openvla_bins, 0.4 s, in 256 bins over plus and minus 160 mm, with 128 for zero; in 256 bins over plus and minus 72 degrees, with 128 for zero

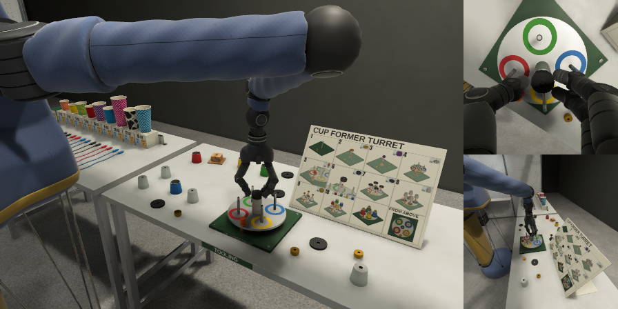R 85 123 1147, 1 92 40, 100 -3 3, 35, tips 0 -29 177, 15 28 178, -15 29 178. Base. Camera 710, -2 -91 -40

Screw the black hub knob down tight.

128 128 129 128 146 136 24 128 129 128 128 127 128 128 125 128 128 128 128
